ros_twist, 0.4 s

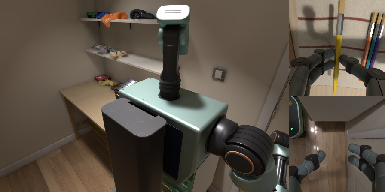R 457 -252 113, 20 26 -94, 98 0 21, 40, tips 0 -29 145, 12 28 146, -12 28 146. L 517 183 70, 3 -1 -100, -100 2 -3, 6, tips 0 13 145, 12 -10 147, -12 -11 146. Base. Camera -315 -270 816, 61 64 -48, 71 -70 -3

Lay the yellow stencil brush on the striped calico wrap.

right_twist: {linear: {x: 0.000, y: 0.000, z: 0.000}, angular: {x: 0.00, y: 0.00, z: 0.00}}
right_gripper: {position: 0.041}
right_thumb: {thumb_x: 0.000, thumb_y: 0.000, thumb_z: 0.000}
right_index: {index_x: 0.000, index_y: 0.000, index_z: 0.000}
right_middle: {middle_x: 0.000, middle_y: 0.000, middle_z: 0.000}
left_twist: {linear: {x: -0.166, y: 0.033, z: -0.045}, angular: {x: -0.02, y: 0.09, z: -0.03}}
left_gripper: {position: 0.000}
left_thumb: {thumb_x: 0.000, thumb_y: 0.000, thumb_z: 0.000}
left_index: {index_x: 0.000, index_y: 0.000, index_z: 0.000}
left_middle: {middle_x: 0.000, middle_y: 0.000, middle_z: 0.000}
cmd_vel: {linear: {x: 0.000, y: 0.000}, angular: {z: 0.000}}
